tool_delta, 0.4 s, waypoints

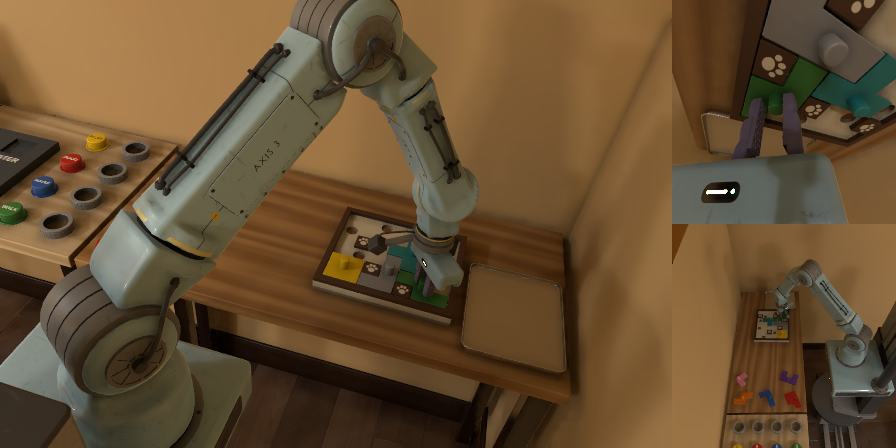R 201 681 666, -1 100 1, -34 -1 94, 21. Base. Camera 726, 5 65 76, 100 -7 0

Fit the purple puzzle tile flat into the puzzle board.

R501502474 B500500500
